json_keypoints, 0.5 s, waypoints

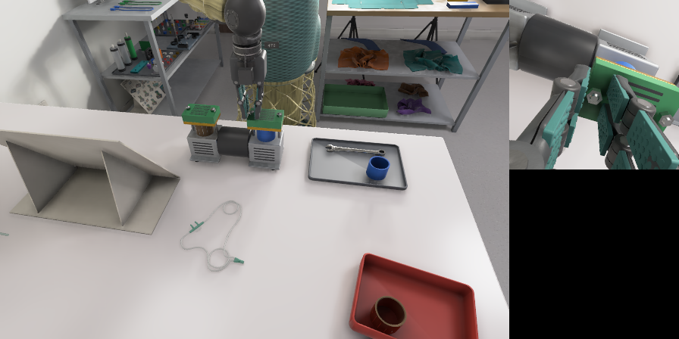R 756 -3 175, 1 0 -100, 2 100 0, 20. Base. Camera 1402 114 603, -69 -13 -71, -13 99 -5
{"arm": {"points": [754.9, -2.8, 295.3, 755.3, -23.2, 175.4, 756.0, 17.1, 175.3]}, "base": [0.0, 0.0, 0.000]}

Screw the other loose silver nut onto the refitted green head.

{"arm": {"points": [755.1, -3.2, 293.3, 772.5, -14.0, 173.4, 738.8, 8.0, 173.3]}, "base": [-0.4, 0.0, -0.001]}
